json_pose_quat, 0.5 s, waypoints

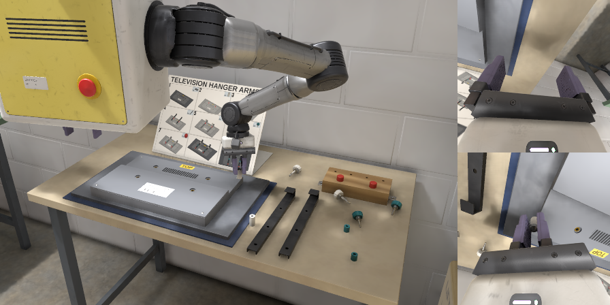R 373 -240 894, -28 -10 -96, -34 94 0, 15. L 400 299 959, 0 0 -100, 0 100 0, 94. Base. Camera -749 -486 1531, 87 22 -45, 24 -97 -1
{"right": {"position": [0.373, -0.240, 0.894], "rotation": [0.147, 0.172, -0.974, 0.027], "gripper": 0.015}, "left": {"position": [0.400, 0.299, 0.959], "rotation": [0.000, 0.000, -1.000, 0.000], "gripper": 0.094}, "base": [0.000, 0.000, 0.000]}

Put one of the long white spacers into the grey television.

{"right": {"position": [0.396, -0.137, 0.891], "rotation": [0.147, 0.172, -0.974, 0.026], "gripper": 0.000}}
